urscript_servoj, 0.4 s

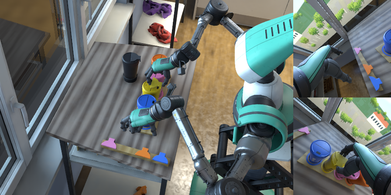R joints 119 40 -92 124 65 -84 83, 483 -43 185, 7 1 -100, 100 4 7, 41, tips 15 19 124, 24 75 125, 7 75 125, -10 43 55, -22 42 51. L joints 100 76 -63 124 76 -86 46, 485 268 232, 1 0 -100, -100 0 -1, 94, tips 15 9 124, 23 -99 126, 6 -102 126, -10 -40 66, -21 -39 60. Torso joints 181. Base. Camera 312 1131 1333, 12 -68 -72, -97 -23 5
servoj([2.0689, 0.7018, -1.6009, 2.1621, 1.1329, -1.4659, 1.4546]) # right
rq_move(146) # right
set_thumb([0.015, 0.019, 0.124]) # right
set_index([0.024, 0.075, 0.125]) # right
set_middle([0.007, 0.075, 0.125]) # right
set_ring([-0.010, 0.043, 0.055]) # right
set_little([-0.022, 0.042, 0.051]) # right
servoj([1.7393, 1.3338, -1.0953, 2.1704, 1.3312, -1.4925, 0.8078]) # left
rq_move(5) # left
set_thumb([0.015, 0.009, 0.124]) # left
set_index([0.023, -0.099, 0.126]) # left
set_middle([0.006, -0.102, 0.126]) # left
set_ring([-0.010, -0.040, 0.066]) # left
set_little([-0.021, -0.039, 0.060]) # left
set_torso([0.181])
set_base([0.000, 0.000, 0.0000])

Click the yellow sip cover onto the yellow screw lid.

servoj([2.0673, 0.6995, -1.6066, 2.1657, 1.1366, -1.5080, 1.4902]) # right
rq_move(185) # right
set_thumb([0.016, 0.033, 0.122]) # right
set_index([0.023, 0.069, 0.124]) # right
set_middle([0.006, 0.067, 0.123]) # right
set_ring([-0.010, 0.043, 0.056]) # right
set_little([-0.021, 0.041, 0.051]) # right
servoj([1.7390, 1.3340, -1.0955, 2.1713, 1.3304, -1.4928, 0.8082]) # left
rq_move(4) # left
set_thumb([0.015, 0.008, 0.124]) # left
set_index([0.023, -0.101, 0.126]) # left
set_middle([0.006, -0.102, 0.125]) # left
set_ring([-0.010, -0.040, 0.065]) # left
set_little([-0.021, -0.040, 0.059]) # left
set_base([0.000, 0.000, 0.0001])
